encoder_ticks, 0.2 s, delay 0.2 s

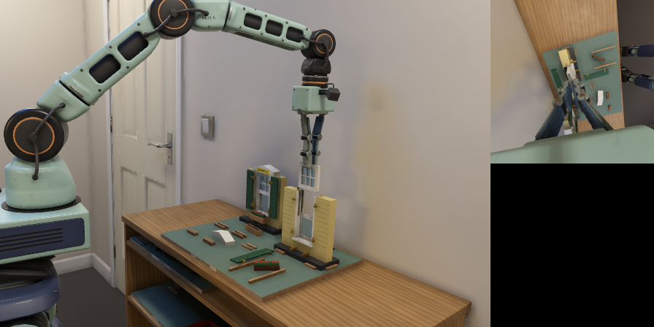R joints 16 42 1 60 -1 79 71, 621 -162 270, -1 0 -100, -100 -8 1, 6. Torso joints 426. Base. Camera -89 -935 451, 55 82 -18, 83 -55 3
2228,2522,2061,2731,2037,2942,2852,6,426,0,0,2048

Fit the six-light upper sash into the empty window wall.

2228,2531,2062,2731,2039,2937,2853,4,426,0,0,2048
